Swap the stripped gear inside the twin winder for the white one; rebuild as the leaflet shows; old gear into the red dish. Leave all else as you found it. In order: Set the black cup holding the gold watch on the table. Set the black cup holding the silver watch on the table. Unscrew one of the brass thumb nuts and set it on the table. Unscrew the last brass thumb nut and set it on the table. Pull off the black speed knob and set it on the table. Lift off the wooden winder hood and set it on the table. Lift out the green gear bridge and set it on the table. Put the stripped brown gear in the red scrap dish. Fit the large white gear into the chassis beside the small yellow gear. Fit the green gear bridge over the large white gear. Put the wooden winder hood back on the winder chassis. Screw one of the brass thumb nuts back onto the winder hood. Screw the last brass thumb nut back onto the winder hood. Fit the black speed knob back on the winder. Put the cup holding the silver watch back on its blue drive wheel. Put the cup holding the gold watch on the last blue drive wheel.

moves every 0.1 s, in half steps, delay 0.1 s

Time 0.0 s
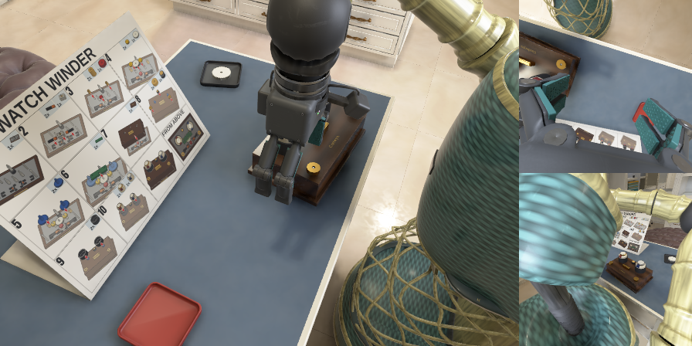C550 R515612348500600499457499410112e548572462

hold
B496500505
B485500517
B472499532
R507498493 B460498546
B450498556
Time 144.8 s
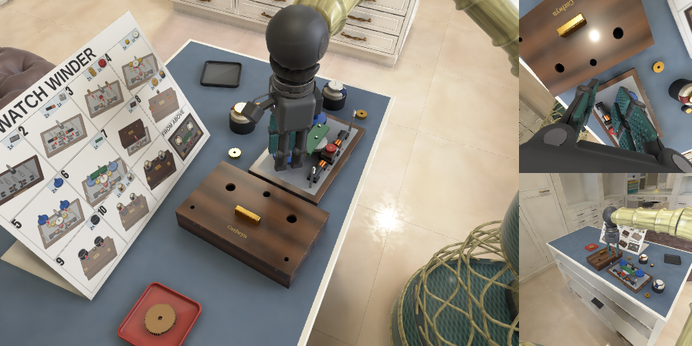C550 R515636374500600499485501599032e582576477

R442504414498578502500e468488401
R451506427498576502500
R463504443500570502500
R472508457500542502500
R478514466498514502500
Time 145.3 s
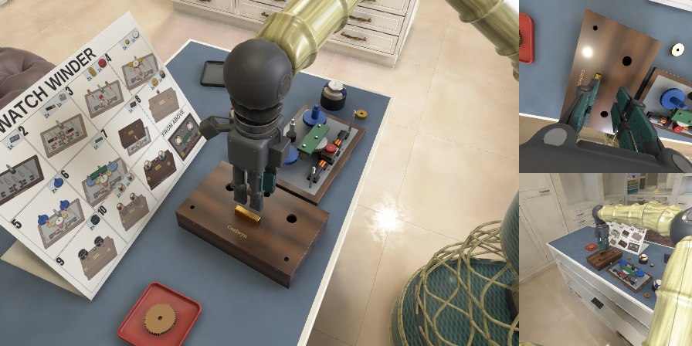C550 R502636354500600499551500586032e575571451

R487514480
R494508493
hold
R502502500
hold
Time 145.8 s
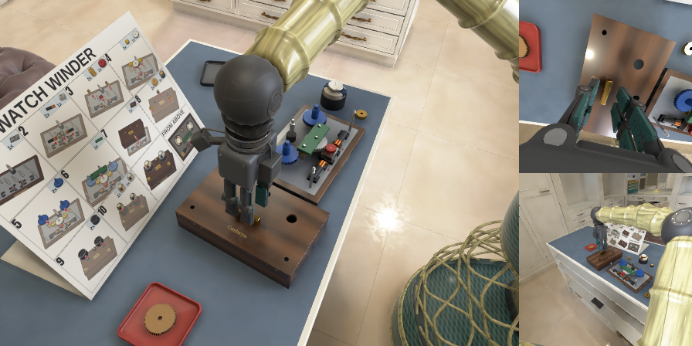C550 R499639351500600499553501584032e573573446

hold
hold
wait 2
R500514500500500500496
R498526502
R498532502
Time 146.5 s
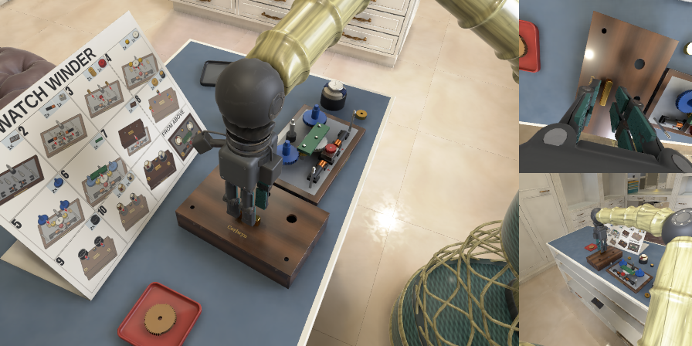C550 R499641351499600499553502585028e573573447

R500530502
R502518500
hold
hold
R500500500500500500472
hold
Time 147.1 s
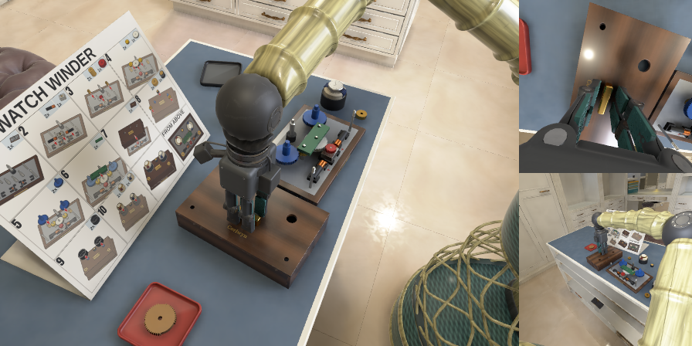C550 R499646351499600498553502585028e571575447

hold
hold
hold
hold
R500476500
R502452500
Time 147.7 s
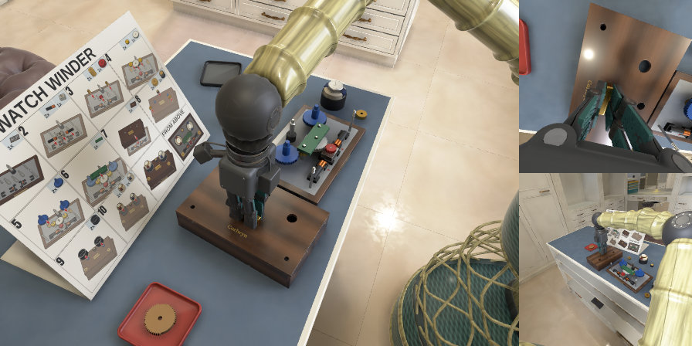C550 R499646351499600498553502585012e571575447

R505422503
R508402508
R522404528500498500500
R537424547502490500500
R539450555502464500500
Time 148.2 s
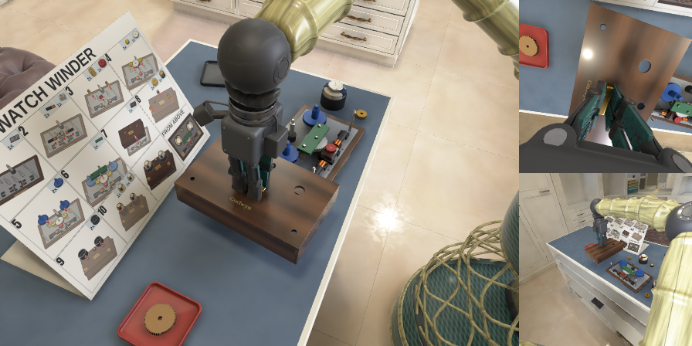C550 R502626354499600498553502585012e577567449

R536472552500438498500
R540488553500426498500
R546494560502424500500
R552498570502426500500e519528588
R558502577502426498500
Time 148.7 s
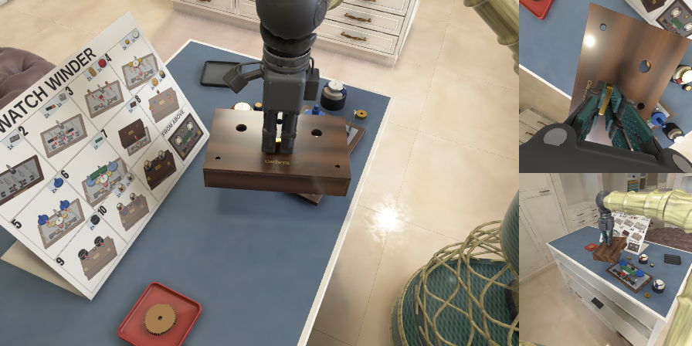C550 R513618370499600499500501600012e583567468

R559508581500426498500
R561508581502426498500
R557508574502426498500
R551510565502428498500
R543520556502446500500e524540562
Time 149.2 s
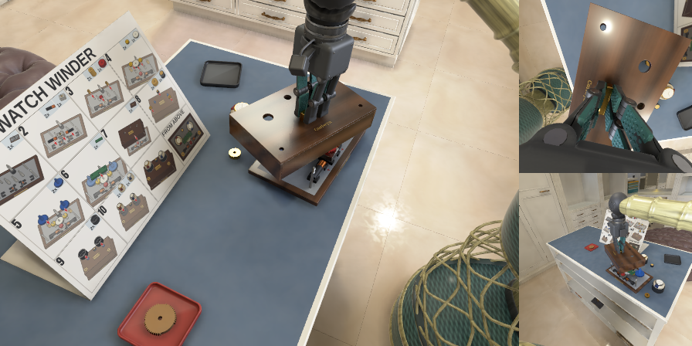C550 R529620391499600498434501575012e591577494

R534532544500468500500
R520550524500486498500
R506558507
R500552498502500500500
R500538498
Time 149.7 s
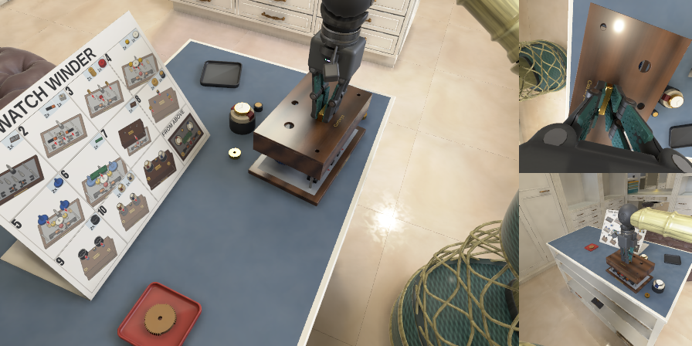C550 R536631401500600498415501553012e595586506

R502520500
R500508500
R500502500
hold
R502500498
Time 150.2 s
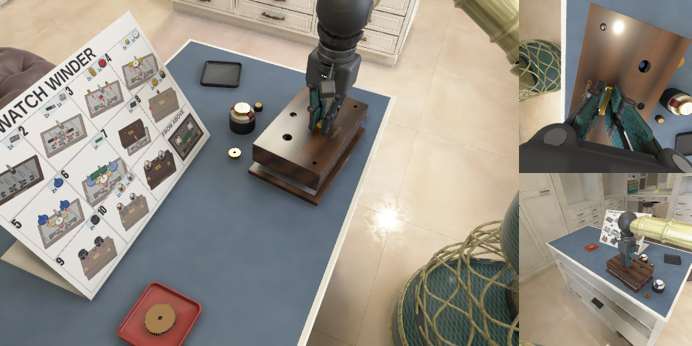C550 R536637401500600499415500553012e595588506

hold
hold
hold
hold
R500498500
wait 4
R500498498
R500502498
R500506498
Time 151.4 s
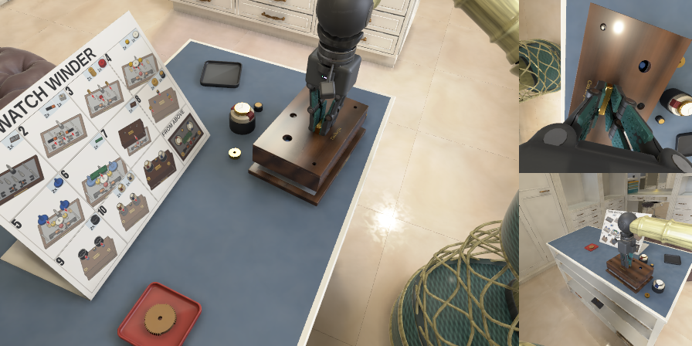C550 R536638401500600499415500553012e594588506

R500508498
R502508500
hold
R500500500
R500498498
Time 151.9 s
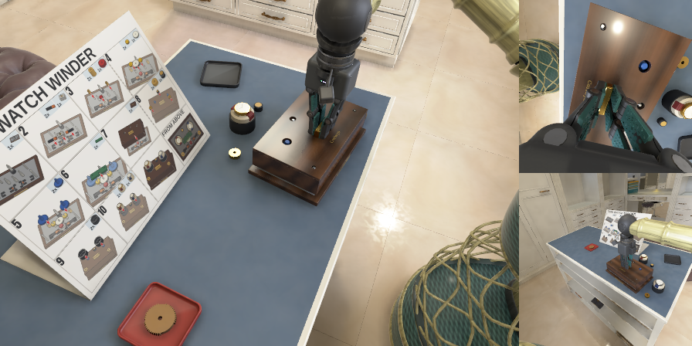C550 R536640401500600499415500553012e594589507

hold
hold
R502504500
R502510500
R500514500
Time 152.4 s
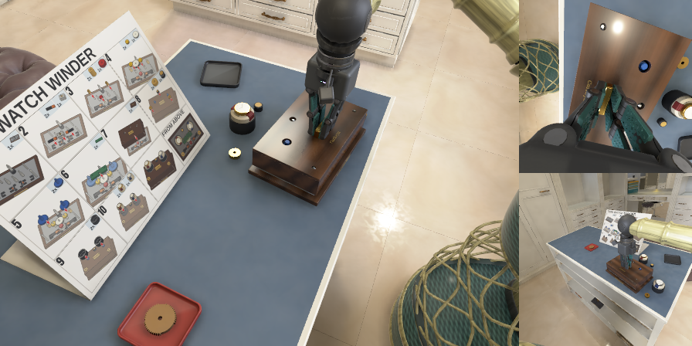C550 R536640401500600499415500553012e594589507

R500512498
R502506498
hold
R500502500
hold
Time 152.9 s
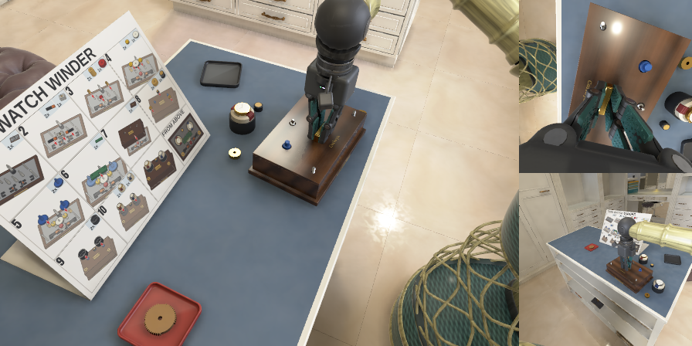C550 R536643401500600499415500553012e594590507

R500502500500500500516
hold
hold
R500500500
R500496500
R500480500
